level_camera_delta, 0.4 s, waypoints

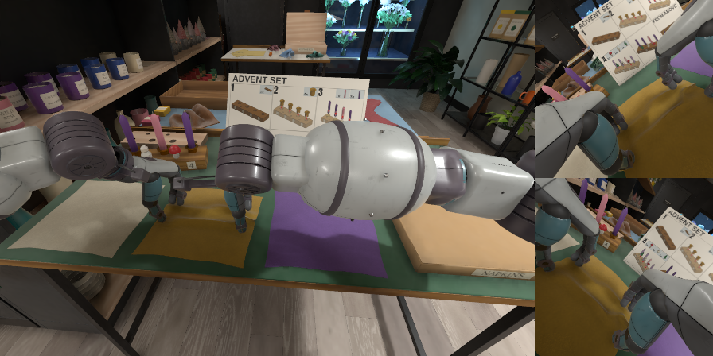R -61 408 397, 0 100 -1, -7 1 100, 50, tips 21 23 153, 30 93 155, 6 93 154. L -244 411 426, 0 100 -4, -27 -4 -96, 43, tips 21 -26 153, 30 -90 154, 6 -90 154. Base. Head 4 37. Camera 446, 0 60 80, 100 0 0

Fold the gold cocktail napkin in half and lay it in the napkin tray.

R500502498500500500511t500493500i500507500m500506500 L500502500499500500531t500517500i500483500m500483500 B500500500 E500500
